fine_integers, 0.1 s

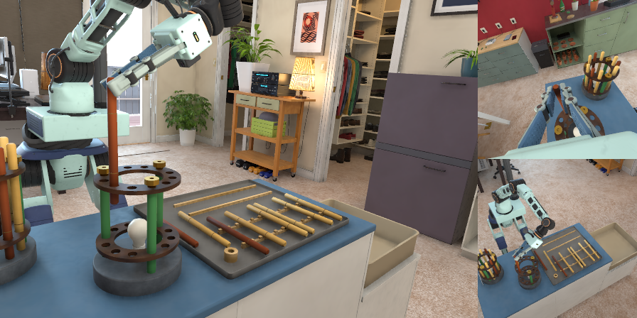R 653 -114 1094, 1 -82 -57, -100 -2 0, 15. Base. Camera 1232 -363 1131, -71 66 -25, 67 74 7
65316,-11421,109366,16596,-16324,8611,1459,0,0,0

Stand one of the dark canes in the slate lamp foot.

65457,-11425,104866,16620,-16244,8490,4,-15,1,-1
